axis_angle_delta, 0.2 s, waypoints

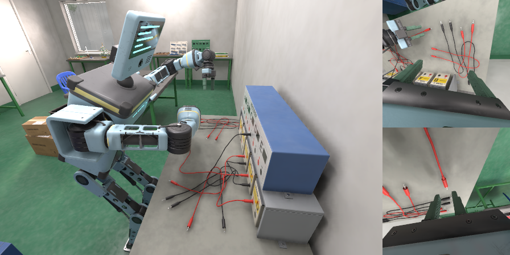R 376 219 862, -7 51 -85, -99 -11 1, 28. L 476 423 1069, 4 -34 -94, 38 88 -30, 110. Base. Camera 529 -728 1444, -13 85 -51, 99 14 -3

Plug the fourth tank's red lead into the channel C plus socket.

right position: 0.1 0.0 -0.3; rotation: 0.17 -0.38 0.91 0.2
left position: 0.0 0.0 0.0
base: 0.0 0.0 0.0
